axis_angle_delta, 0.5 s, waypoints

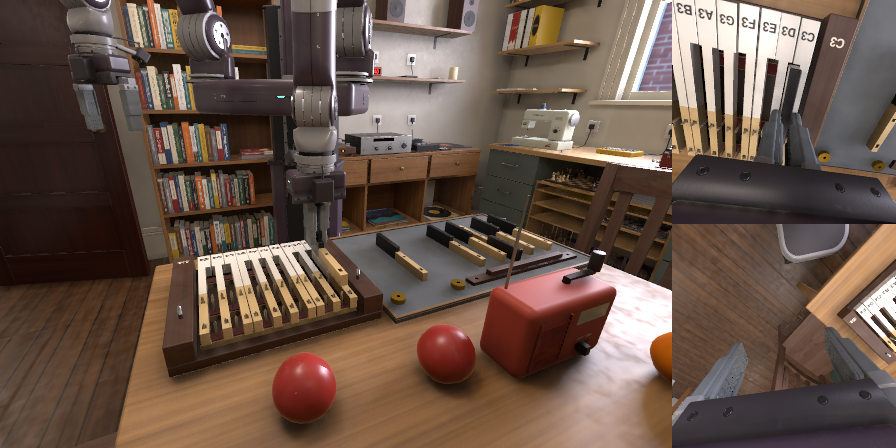R 348 -220 296, 0 0 -100, 0 100 0, 94. L 359 213 109, 0 0 -100, -63 78 0, 10. Base. Camera 861 391 341, -90 -25 -36, -27 96 1

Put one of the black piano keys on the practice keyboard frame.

right position: 0.0 0.0 0.0; rotation: 0.05 -1.00 -0.05 0.1
left position: 0.1 0.3 -2.6; gripper: 0.0
base: 0.0 0.0 0.0
